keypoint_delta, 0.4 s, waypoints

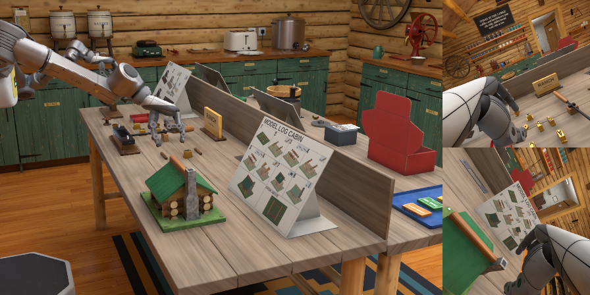R -156 461 1431, 20 91 -36, 92 -5 38, 38, tips 13 13 134, 16 88 135, 7 47 80, -11 44 71. L -526 455 2403, 40 91 -10, -86 33 -40, 20, tips 14 -25 134, 17 -76 135, 7 -47 80, -11 -44 71. Base. Camera 729, 0 32 95, 100 0 0

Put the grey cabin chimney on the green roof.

R497497502494500498503501501t500500500i500500500m500500501r500500501 L501500500503499502496502498t500500500i500500500m500500500r500500500 B500500500
